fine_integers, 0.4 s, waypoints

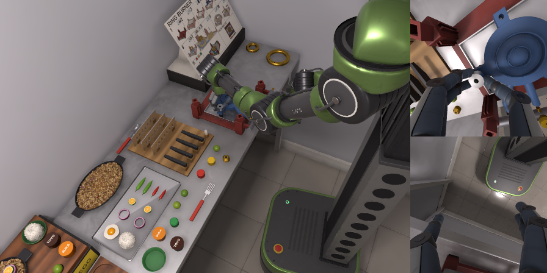R 214 -282 867, 2 0 -100, -35 94 -1, 126, tips 0 -74 145, 12 73 147, -12 73 146. L 503 -159 939, 12 11 -99, -72 -68 -16, 16, tips 0 16 144, 12 -17 146, -12 -18 146. Base. Camera 180 736 2011, 25 -54 -80, -95 -31 -9
21417,-28249,86705,-5514,30778,-51,12610,0,-7374,14515,1151,7302,14653,-1152,7329,14631,50292,-15879,93877,-27475,11845,-1069,1603,0,1552,14414,1151,-1702,14570,-1152,-1820,14551,0,0,0

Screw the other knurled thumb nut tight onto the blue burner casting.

21464,-28263,86690,-5517,30787,-58,12610,0,-7426,14513,1151,7364,14662,-1152,7360,14638,50198,-15443,93715,-17748,24695,-1946,141,0,-291,13613,1152,46,13876,-1152,-85,13880,0,5,1
